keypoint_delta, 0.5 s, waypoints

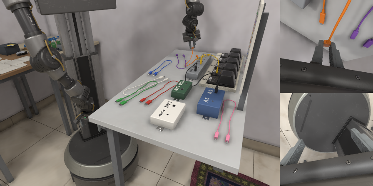R -333 733 912, -5 98 20, -94 -11 32, 110. L 359 369 1323, 26 86 44, -97 21 16, 15. Base. Camera 1239, -2 48 87, 100 4 0

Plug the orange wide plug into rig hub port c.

R500500500 L491451477525519410494521432 B500500500
